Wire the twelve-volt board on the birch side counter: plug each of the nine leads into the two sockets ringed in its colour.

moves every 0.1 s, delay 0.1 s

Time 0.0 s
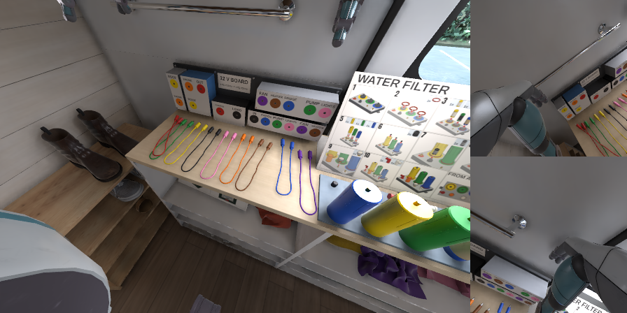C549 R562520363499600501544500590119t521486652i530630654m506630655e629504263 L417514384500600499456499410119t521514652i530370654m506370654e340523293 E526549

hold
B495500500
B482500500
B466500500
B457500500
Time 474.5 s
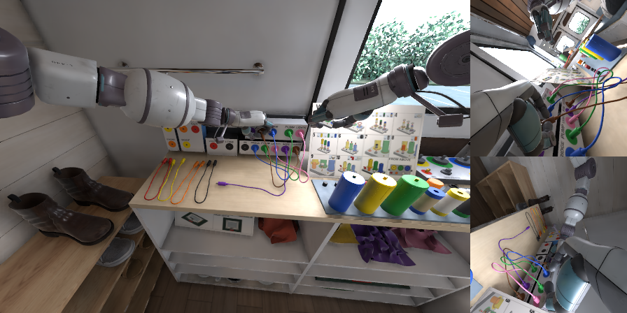C535 R571550361506576564400500509014t524534633i526582635m508555593e667525244 L531581402547577543414550505001t524458634i527429633m509444578e404507315 E500535

L499499486
L499500482499499501500
L498500479498497503500
L496501475496496504500
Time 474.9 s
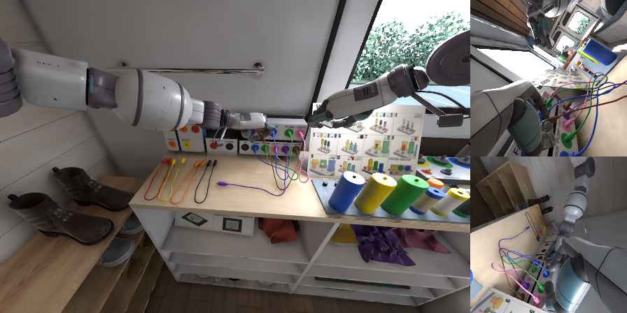C535 R571550361506576564400500509014t524534633i526582635m508555593e667525244 L530582395545578543413549502001t524458634i527429633m509444578e399506313 E500535

L493502474495494505500t501490495i501507496
L487504477494493506500t501488493i502509495
L483506480494493507500t501486492i502511494
L481507484493493507500t502484491i503512493
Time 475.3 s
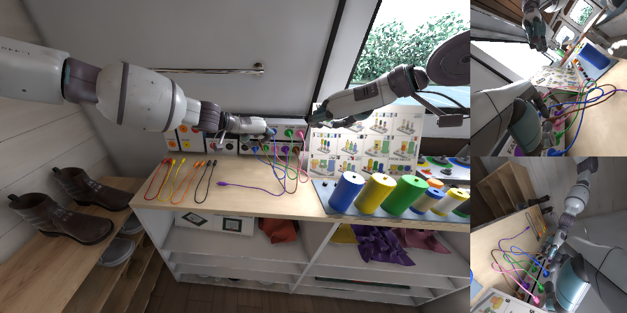C535 R571550361506576564400500509014t524534633i526582635m508555593e667526244 L526583386536584542410543492001t524458634i527429633m509444578e396502310 E500535

L480509485493492507500t502482490i503514492
L479509486493492507500
L478510487492492506500t502484491i501513492
L479510488492492506500t502483491i500514492
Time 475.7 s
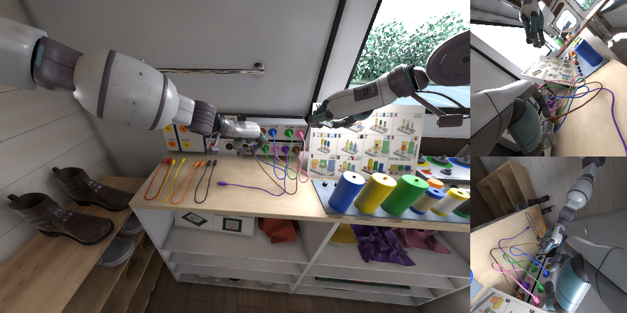C535 R571550361506576564400500509014t524534633i526582635m508555593e667525244 L516587380523591536408532477001t524457634i530429634m509444578e396489304 E500535

L479512489492492506500t502482490i500515491
L480513492492492507500t502484491i501513493
L480514494491492506500t503482490i503514492
L486512497493493505500
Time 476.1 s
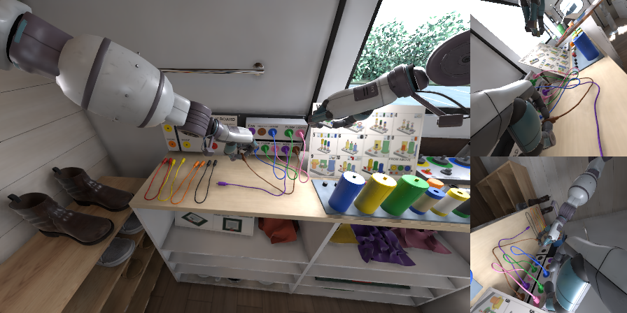C535 R571550361506576564400500509014t524534633i526582635m508555593e667525244 L508592376513595528409522465001t524458634i527429633m509444578e399481301 E500535

L491510499495495504500t502483490i502513493
L494509501496496503500t501486492i501510494e514493501
L494508503497496503500t501490494i501507496m500500499e507498502
L493510502496495503500t501492495i501505497e501504503
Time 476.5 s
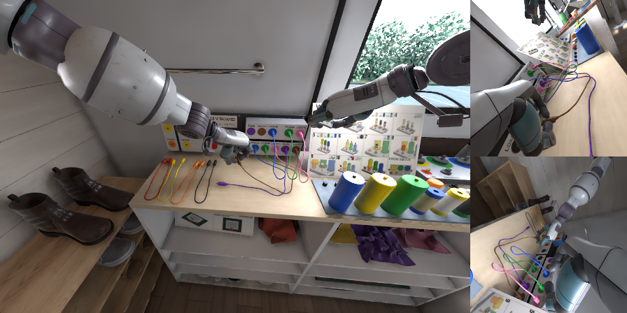C535 R571550361506576564400500509014t524534633i526582635m508555593e667525244 L504596375507597522411516458001t524457634i527429634m509444578e406475300 E500535

L493514504494494503500e493516508
L494519508492493504500e486530513
L495523513491493504500e487537517
L498524516492493503500e493538518
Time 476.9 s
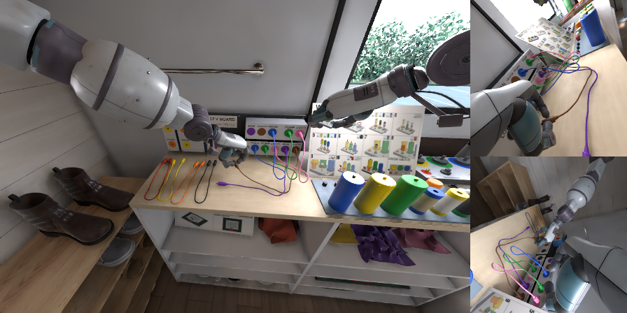C535 R571550361506576564400500509014t524534633i526582635m508555593e667526244 L501604378499599512415505448001t525457634i527428633m509444578e403485305 E500535

L500518515495495502500e496530514
L501513510497497501500e498522510
L501508506499498501500m500500501e498515506
L500508502i501506498e496513504
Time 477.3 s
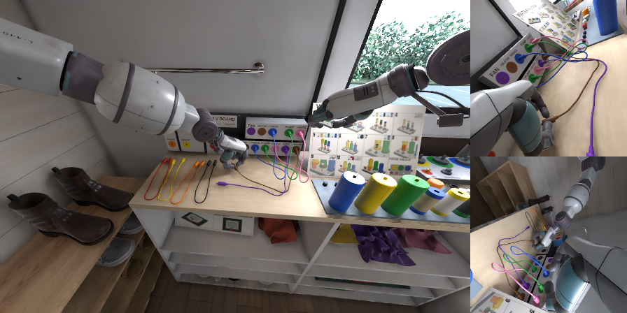C535 R571550361506576564400500509014t524534633i526582635m508555593e667525244 L500610382496600506418500443001t525457634i527428633m509444578e401494309 E500535

L499509500t500492496e496511503
L500508501e495510502
L501508500e496512503
L500508500i501507497e494513502
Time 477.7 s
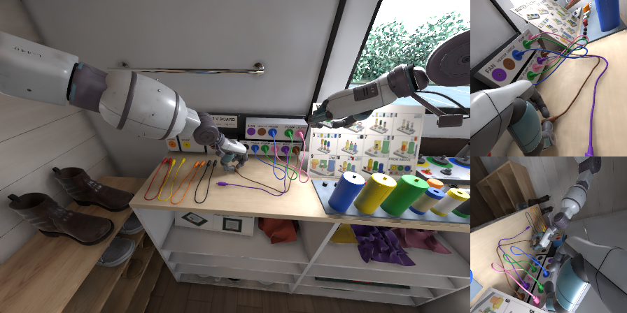C535 R571550361506576564400500509014t524534633i526582635m508555593e667525244 L501614382496600506418500443001t524457633i527428634m509444578e399500311 E500535

L500505500t501497499i501503499
Lt500501500i500500499
Li500499499
Lt500502500i500499500
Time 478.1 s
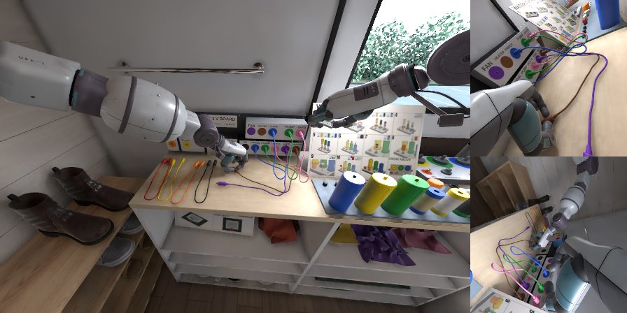C535 R571550361506576564400500509014t524534633i526582635m508555593e667525244 L501615382496600506418500443002t524458633i527427634m509444578e398502311 E500535

Li500498500
Lt500503500i499497500
Lt500506500i499494500m500501503
Lt500507500i499493501m500502508
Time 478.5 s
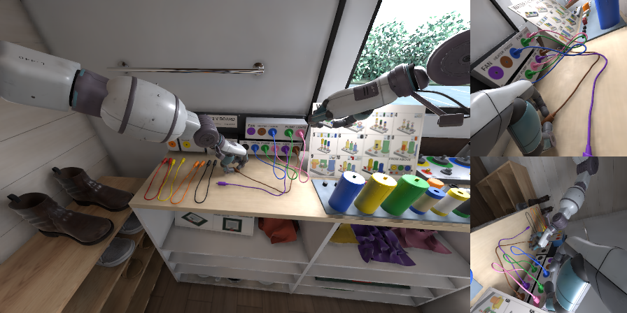C535 R571550361506576564400500509014t524534633i526582635m508555593e667525244 L501615382496600506418500443007t524461633i527423634m509444579e398502311 E500535

Lm500502509
Lm500501509
Lm500500506
Lm500500504
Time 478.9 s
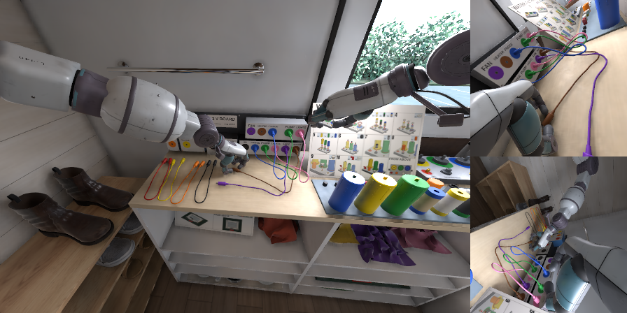C535 R571550361506576564400500509014t524534633i526582635m508555593e667525244 L501615382496600506418500443013t524466633i526418635m509446589e398502311 E500535

L500495500
L500490500m500500502e492505498
L500485500e486508496
L499484500e484512496
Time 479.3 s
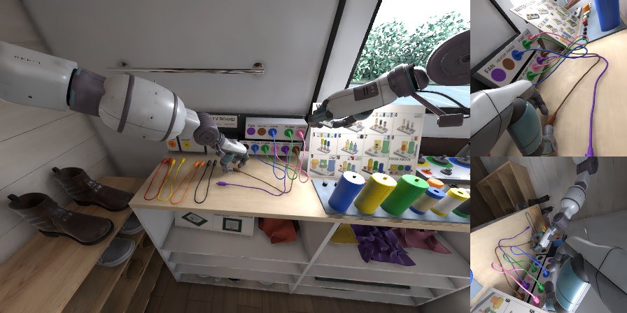C535 R571550361506576564400500509014t524534633i526582635m508555593e667526244 L501612382496600506418500443013t524466633i526418635m509446593e397503311 E500535

L500485500e488510497
L499490500e490510498
L500495500
hold
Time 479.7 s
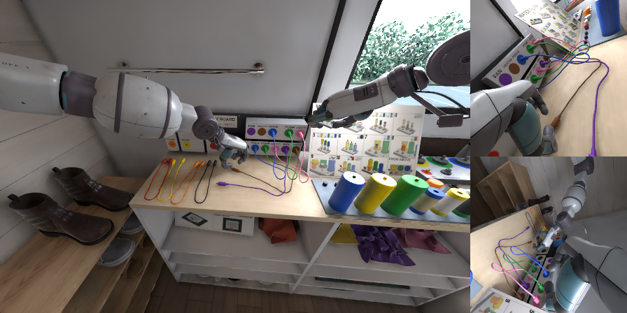C535 R571550361506576564400500509014t524534633i526582635m508555593e667526244 L500607382496600506418500443013t524466633i526418635m509446593e391508310 E500535

hold
hold
L500501500500498500500e499502500
L501502499501495501500e499502500
L501505498502491502500e501505502
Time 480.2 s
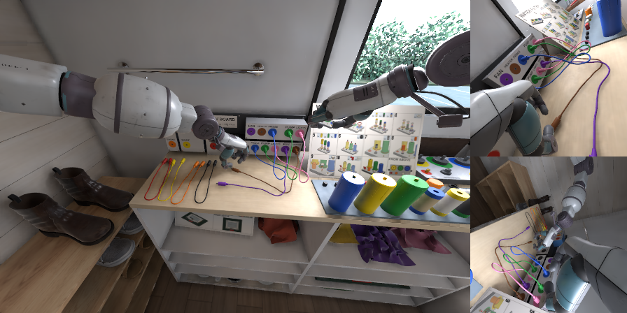C535 R571550361506576564400500509014t524534633i526582635m508555593e667525244 L500607382495600506420500440013t524466633i526418635m509446593e391508310 E500535

L502506498503487503500
L502507498503484504500
L503507498504484504500
L503508499504484504500
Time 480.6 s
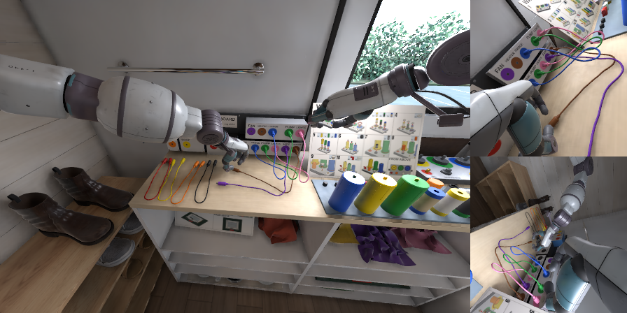C535 R571550361506576564400500509014t524534633i526582635m508555593e667525244 L501609381490599508432499427013t524466633i526418635m509446593e393508311 E500535

L503508499504484504500e515501508
L502507499503486504500
L502507499501490503500
L501509499500494501500
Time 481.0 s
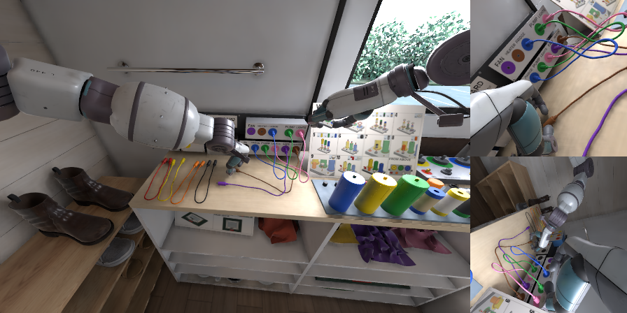C535 R571550361506576564400500509014t524534633i526582635m508555593e667525244 L501613381483598510449499414013t524466633i526418635m509446593e400509314 E500535

L500510500499497499500
L500510500499499498500
L500508500499500497500
hold
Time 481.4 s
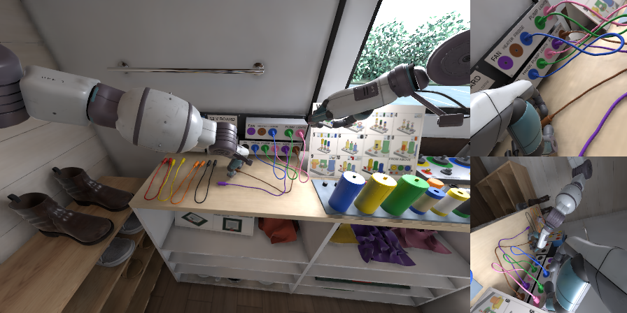C535 R571550361506576564400500509014t524534633i526582635m508555593e667525244 L502615381485599508452500412013t524466633i526419634m509446593e399512315 E500535

L500506500t501498500i500500501
L500506500t500495500i500503501
hold
Li500503502
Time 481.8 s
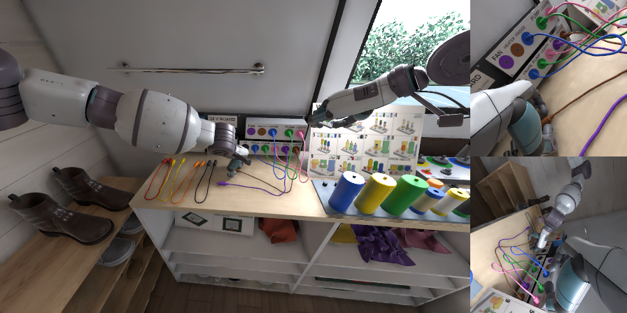C535 R571550361506576564400500509014t524534633i526582635m508555593e667525244 L502616382486599508452500412009t524462633i526421634m509446593e399513315 E500535

Li500503502
Li500503502
Lt500498500i500503501
Lt500497500i500503501
Lt500497500i500503501
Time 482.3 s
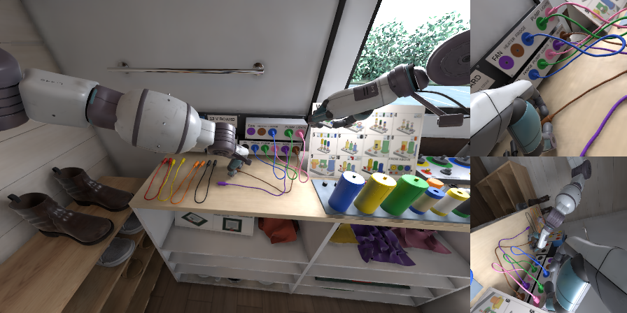C535 R571550361506576564400500509014t524534633i526582635m508555593e667526244 L502615382486599508452501412005t524460633i527424634m509446593e399513315 E500535

Lt500497500i500503501
Lt501497501i500500502
Lt501501500i500499501m500500499
Lt501499499i500501500m500500497
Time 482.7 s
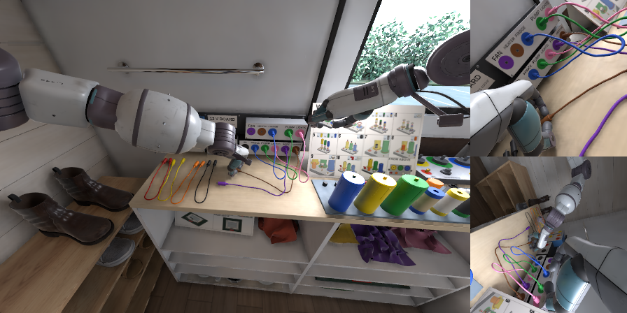C535 R571550361506576564400500509014t524534633i526582635m508555593e667525244 L502615381486599508452500413002t524458633i527426634m509446593e399513315 E500535

Lt501497498i501504499m500501496
Lm500500496
Lm500500496
Li500503500m500500496
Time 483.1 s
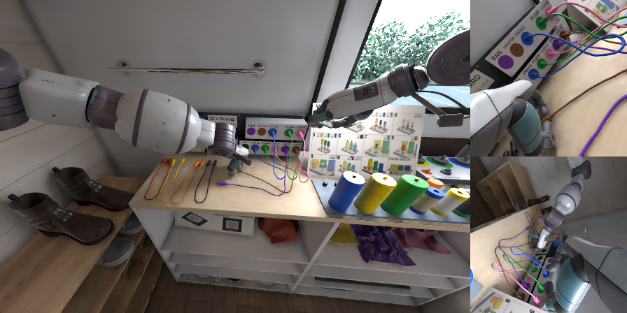C535 R571550361506576564400500509014t524534633i526582635m508555593e667525244 L502616381486599508452500413000t524457632i527426633m509447589e399513315 E500535

Lt500497499m500500496
Lm500500496
L499505499500500502500m500500496
L500505499503500507500m500500496e512494504
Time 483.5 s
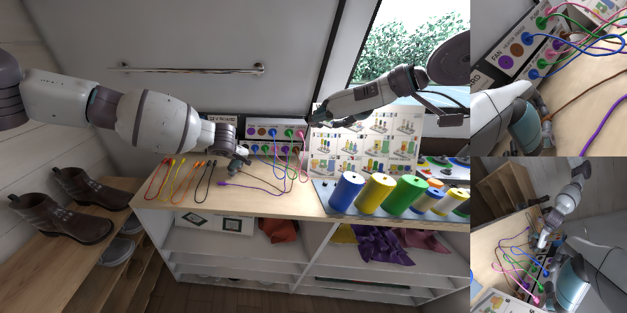C535 R571550361506576564400500509014t524534633i526582635m508555593e667525244 L502616381486599508452500413000t524457632i527426633m509446583e399513315 E500535

L500505498506500513500e523489507
L500505498508500516500t501497499m500499498e531487509
L500505499508500517500e532489509
L500505499508500517500m500498498e529499510
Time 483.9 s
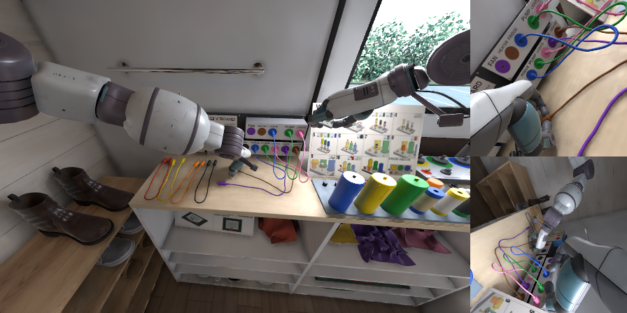C535 R571550361506576564400500509014t524534633i526582635m508555593e667525244 L501615382470594517452501412000t524457632i527427633m509446580e409508318 E500535

L499506499508500517500e526510511
L499506499508500517500e527507510
L499506499508500518500e533500509
L499506500509500518500
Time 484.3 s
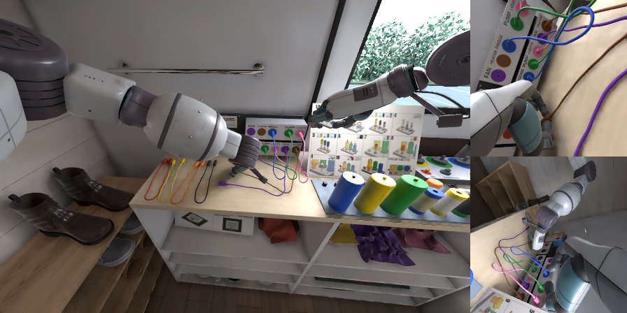C535 R571550361506576564400500509014t524534633i526582635m508555593e667526244 L501615382453584526452501412001t524457632i527427633m509444578e417509321 E500535

L499506500508500517500e531505508
L498506500505500511500e519509506
hold
L497506501500500502500
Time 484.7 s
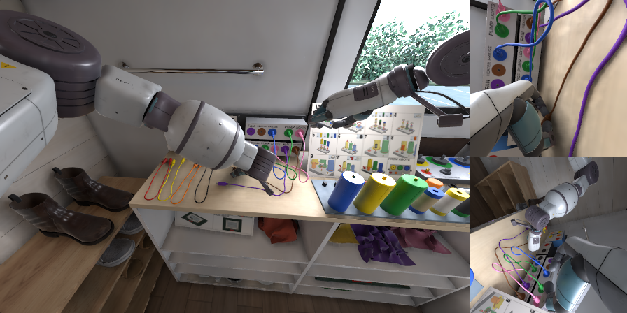C535 R571550361506576564400500509014t524534633i526582635m508555593e667525244 L501614382437570535452501413002t524457632i527427633m509444578e428510324 E500535

hold
hold
hold
L497500501t501494498i501504499m500500501
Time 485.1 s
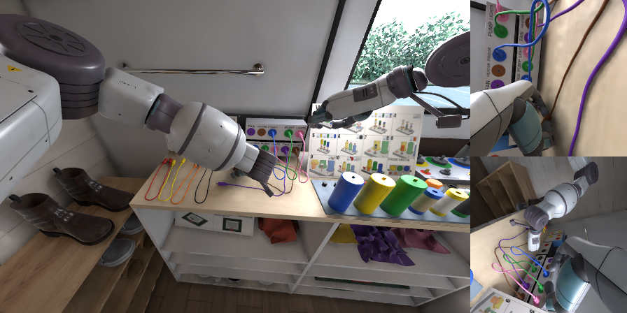C535 R571550361506576564400500509014t524534633i526582635m508555593e667526244 L501614382437569535452501412002t524457632i527427633m509444578e428510324 E500535

L497494501t502489495i502509497m500501502
L497485500500503499500t502484492i502514493
L499477499502506497500t502488494i502511495m500500499
L498473498503511495500t501491497i501508497m500499498e466490489
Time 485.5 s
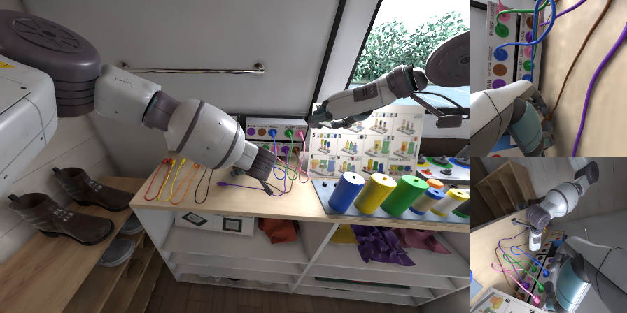C535 R571551361506576564400500509014t524534633i526582635m508555593e667526244 L500611382439570537449501414000t524457632i527427634m509445580e424507321 E500535

L498474497503514493500t501493498i501506498e453500487
L496475499503516492500t501492497i501507497e450504485
L497475500503516491500t502490496i502509496e453501483
L501477501503517491500t502489495i502511495e458498482
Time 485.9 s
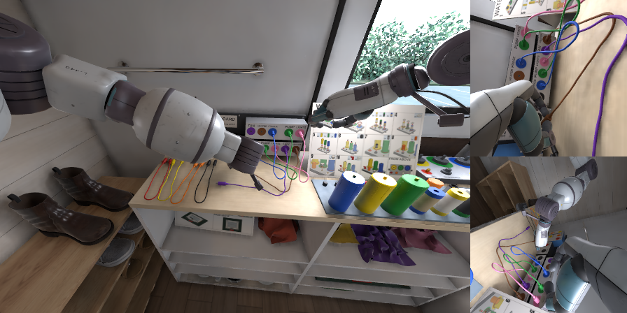C535 R571550361506576564400500509014t524534633i526582635m508555593e667525244 L501601381451573549436509423001t524457633i527427634m509444578e410506318 E500535

L505480501503517491500t502487494i502513494e461502483
L508484503503517491500t502485492i502514492e465506485
L509486505502517490500t502483491i503516491e470510487
L510489507501517490500t503483491e471513488
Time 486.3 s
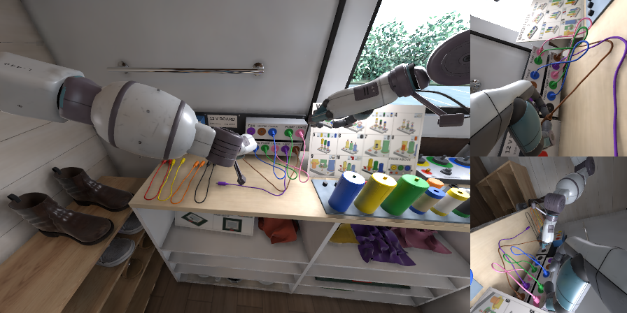C535 R571550361506576564400500509014t524534633i526582635m508555593e667525244 L503592383473575561422521440000t524456633i527427634m509444578e395507311 E500535

L512490508501517490500t503482491i503517491e475514490
L514492508501517490500
L515492509500517490500
L516494510499517490500
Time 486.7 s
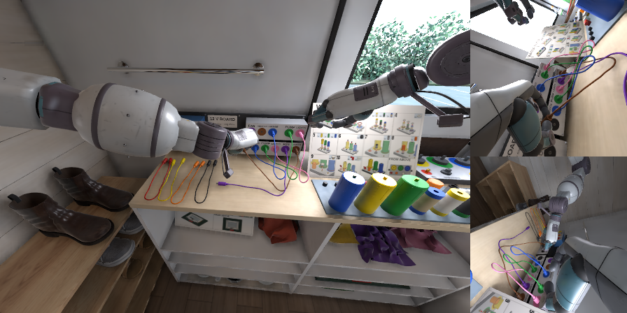C535 R571550361506576564400500509014t524534633i526582635m508555593e667525244 L509588386498576565414532460000t523456633i529428635m509444578e386512307 E500535

L516493511500517490500
L517495511499517490500
L517495511499518490500
L518495512498518490500
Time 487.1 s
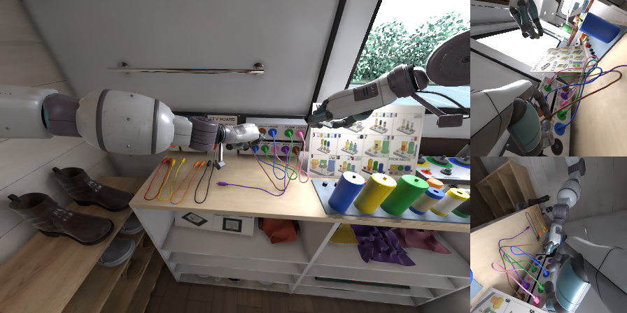C535 R571550361506576564400500509014t524534633i526582635m508555593e667525244 L518585390526575561412545482000t522455632i530428635m509444578e382522308 E500535

L517496512498517490500
L517496512498516490500t505484492i500517489
L516496511498515491500
L513496509498512493500e513520510
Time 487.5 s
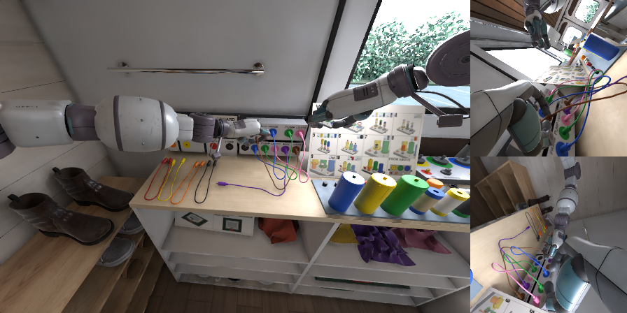C535 R571550361506576564400500509014t524534633i526582635m508555593e667525244 L525583393546572552416554499000t523455632i531428635m509444578e384529310 E500535

L510497506498509495500
L506499504499506497500
L505498503499504497500t506486494i498516490
Lt505490496i497512492
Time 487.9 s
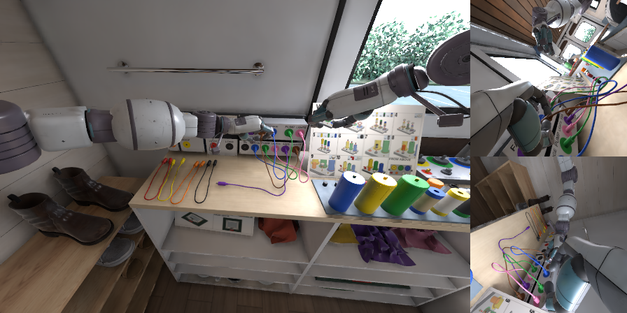C535 R571550361506576564400500509014t524534633i526582635m508555593e667525244 L530582396558569543421561509000t523455632i533428635m509444578e389534313 E500535

Lt505494498i498509495m500500499
Li501508496
Li501507496m500501500
Lm500500501
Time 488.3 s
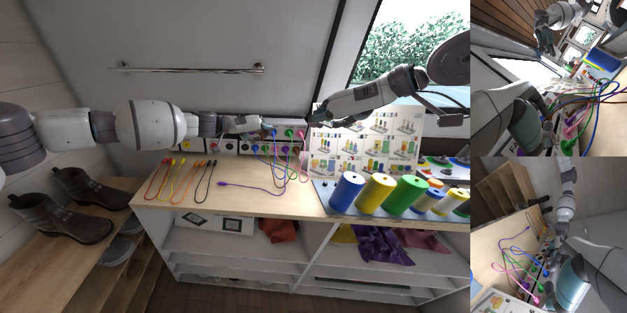C535 R571550361506576564400500509014t524534633i526582635m508555593e667525244 L531581396560569541422562509001t526457634i527428635m509444577e389535314 E500535

hold
L500500501
L500500504500501500500
L500499508499502500500
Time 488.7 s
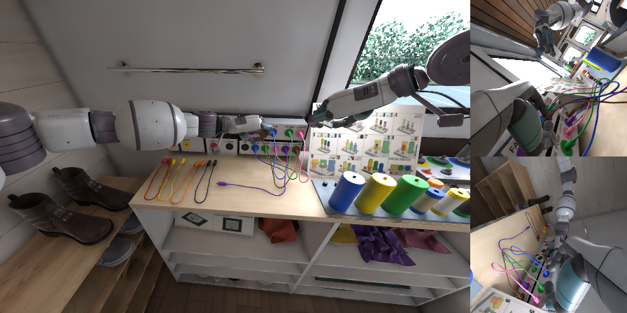C535 R571550361506576564400500509014t524534633i526582635m508555593e667525244 L531581396560569541422562509001t526457634i527428634m509444578e389535314 E500535

L500499511499503501500
L500499511499502501500
L501500508
L500500506
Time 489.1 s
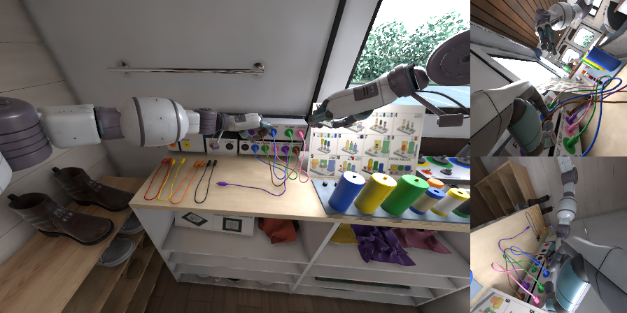C535 R571550361506576564400500509014t524534633i526582635m508555593e667525244 L531581400560570539422561511001t526457634i527428634m509444578e393534316 E500535

L500500505
L500499505
L501500503
Lt500492497
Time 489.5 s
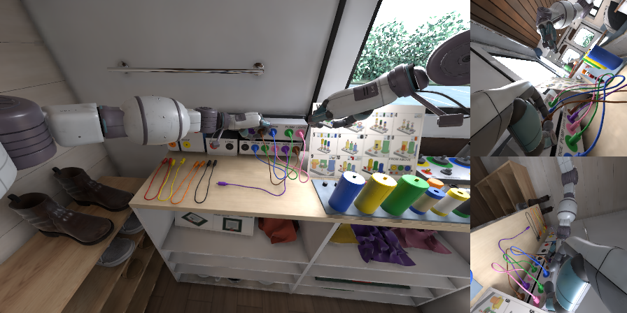C535 R571550361506576564400500509014t524534633i526582635m508555593e667525244 L531581402560570539422561511001t526457634i527428634m509444578e394534316 E500535

hold
hold
L500500501
L500500502
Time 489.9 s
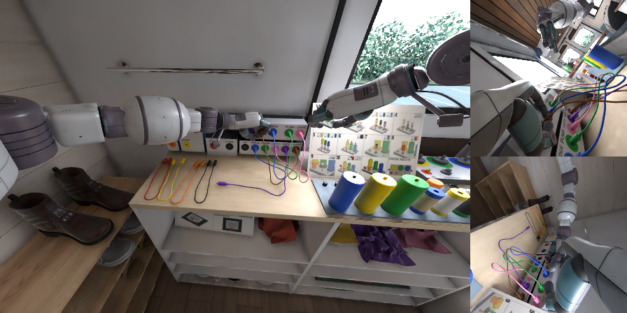C535 R571550361506576564400500509014t524534633i526582635m508555593e667525244 L531581402560570539422561511001t526457634i527428634m509444578e394534316 E500535

Lt501491496i502508496
L500500502t501489495i502510495
Lt501487494i502512494
Lt501485493i502513492
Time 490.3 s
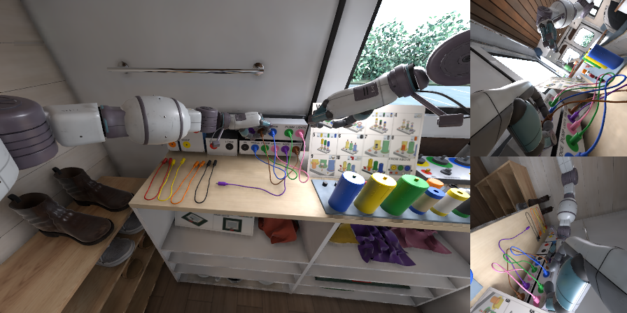C535 R571550361506576564400500509014t524534633i526582635m508555593e667525244 L531581403560570539422561511001t526457634i527428634m509444578e395534316 E500535

Lt501483492i503515491
Lt501482491i503517490
hold
L500500502
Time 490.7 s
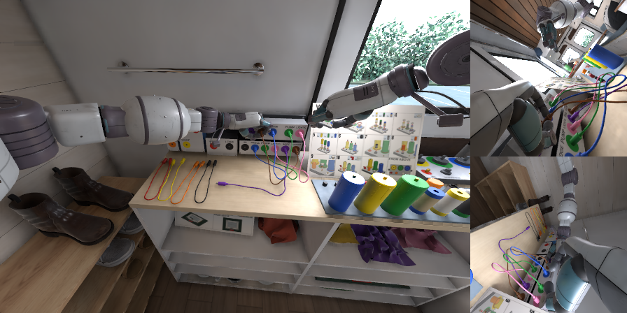C535 R571550361506576564400500509014t524534633i526582635m508555593e667525244 L531581403560570539422561511000t525456633i532429634m509444578e395534316 E500535

Lt502482491i497515490
hold
hold
L501499502
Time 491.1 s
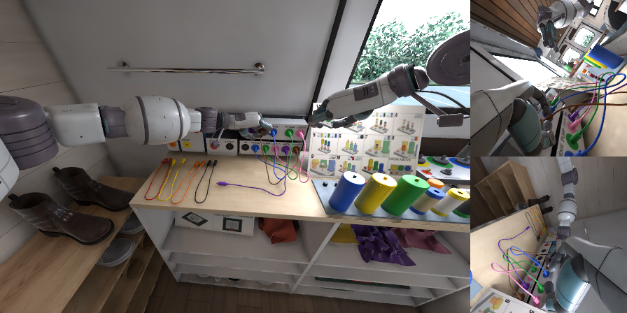C535 R571550361506576564400500509014t524534633i526582635m508555593e667525244 L531581403560570539422561511000t524456633i531429635m509444578e395534316 E500535

hold
hold
hold
hold
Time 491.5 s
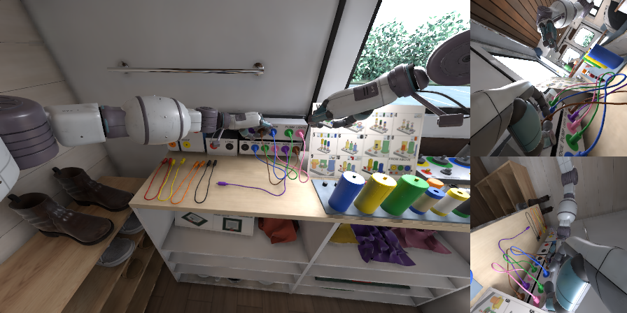C535 R571550361506576564400500509014t524534633i526582635m508555593e667525244 L531581403560570539422561511000t525456633i530428635m509444578e395534316 E500535

hold
hold
Lt505475486i503523484
Lt505473484i503525482
L500498501t505472483
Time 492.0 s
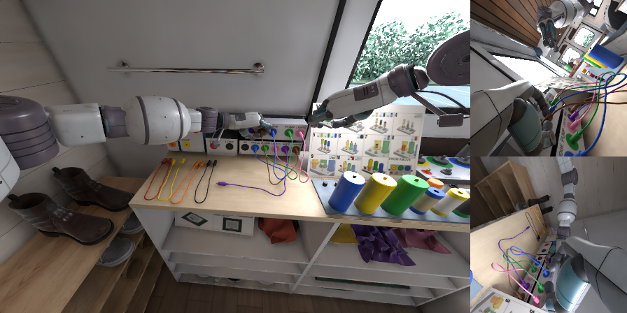C535 R571550361506576564400500509014t524534633i526582635m508555593e667525244 L531582403560570539422561511000t525456633i528428635m509444578e395534317 E500535

hold
L499498502
L499498503
hold
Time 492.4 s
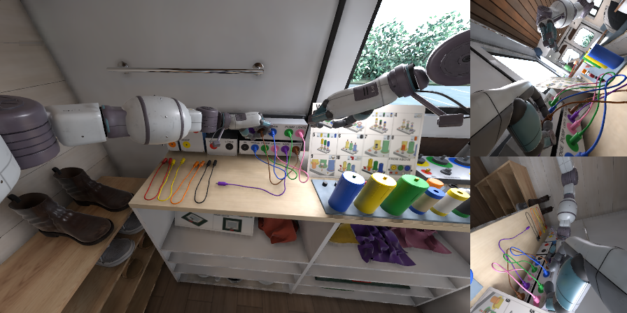C535 R571550361506576564400500509014t524534633i526582635m508555593e667525244 L532581403560570538422561511000t525456634i528428635m509444578e395534317 E500535

L499499504
hold
hold
hold
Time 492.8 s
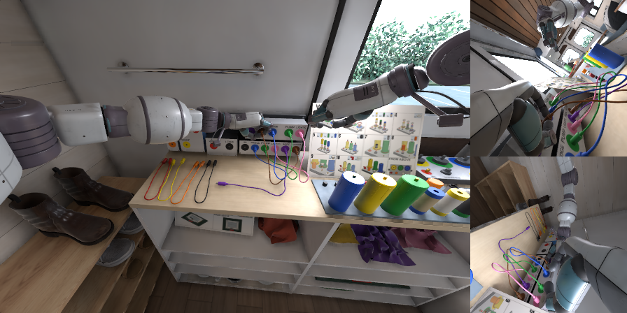C535 R571550361506576564400500509014t524534633i526582635m508555593e667525244 L532581404560570538422561511000t526456634i528428635m509444578e396534317 E500535

hold
hold
L497498504
L497498506
L497498508
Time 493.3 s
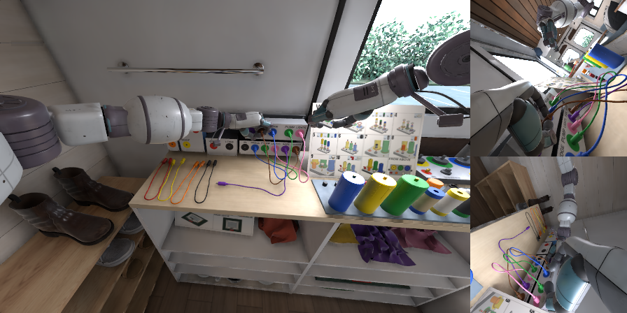C535 R571550361506576564400500509014t524534633i526582635m508555593e667525244 L532581404560570538422561511000t527456634i528428635m509444578e396534317 E500535

L497498509
hold
L497498506
L497498505
L497498503
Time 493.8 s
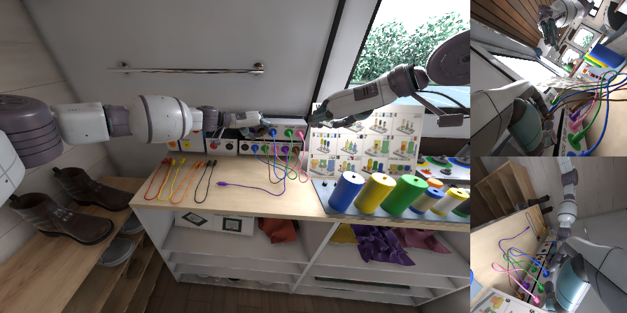C535 R571550361506576564400500509014t524534633i526582635m508555593e667526244 L532581405560570538422561511000t527456634i528428635m509444578e397534318 E500535

hold
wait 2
L497498503t501479488i504520487
L496497502t500492496i501508496
L492492500t500501500i501500500
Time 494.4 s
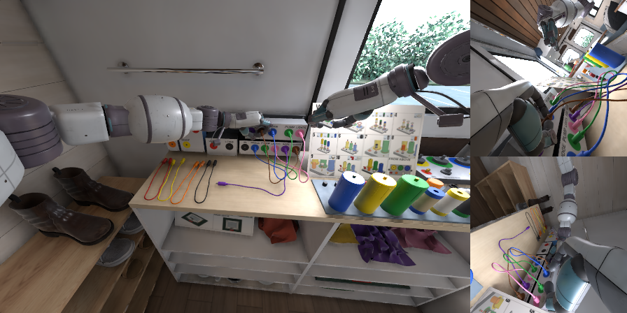C535 R571550361506576564400500509014t524534633i526582635m508555593e667525244 L532581405560570538422561511000t527456634i527428635m509444578e396534317 E500535

L487487498500500500500i500499500
L484482495t500501500i500499500
L484482493t500502500i499497500m500500502
L488485494t499505500i499494500m500501507
